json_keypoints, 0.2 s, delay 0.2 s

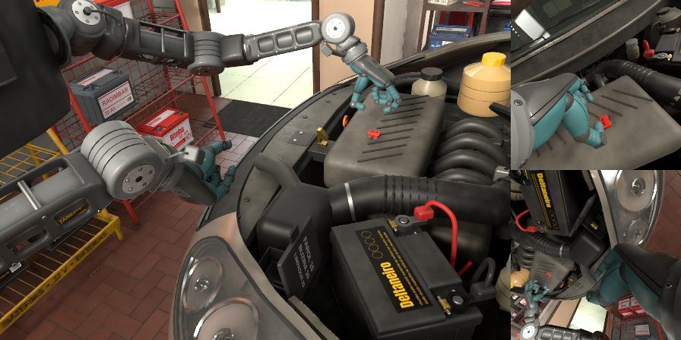R 494 96 992, -2 100 -7, 6 -7 -100, 19, tips 15 23 124, 15 71 125, 6 44 74, -10 40 66. L 625 544 869, 3 -16 -99, -100 2 -3, 28, tips 16 -18 107, 16 -76 107, 6 -44 74, -10 -40 66. Camera 830 -363 1367, -43 69 -58, 88 46 -10
{"right": {"points": [496.5, -23.7, 1000.3, 492.8, 97.3, 1011.2, 495.3, 94.7, 972.6], "thumb": [14.8, 23.3, 124.5], "index": [15.3, 70.6, 125.4], "middle": [6.1, 43.5, 74.2], "ring": [-10.0, 40.3, 65.8]}, "left": {"points": [621.8, 563.3, 987.0, 601.4, 543.9, 867.9, 648.9, 543.2, 869.4], "thumb": [15.9, -17.6, 106.5], "index": [16.1, -76.4, 107.3], "middle": [5.9, -43.9, 74.3], "ring": [-9.7, -40.5, 66.3]}}

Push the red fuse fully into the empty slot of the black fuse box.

{"right": {"points": [476.1, 5.8, 956.5, 488.9, 118.8, 999.7, 486.2, 126.9, 961.1], "thumb": [14.7, 22.6, 124.6], "index": [14.9, 71.2, 125.4], "middle": [6.0, 43.5, 74.3], "ring": [-10.0, 40.3, 65.2]}, "left": {"points": [628.6, 569.2, 981.1, 607.8, 550.8, 862.0, 655.1, 549.9, 863.3], "thumb": [15.9, -17.5, 105.8], "index": [15.6, -75.9, 107.3], "middle": [5.9, -43.8, 73.6], "ring": [-9.7, -40.5, 66.4]}}
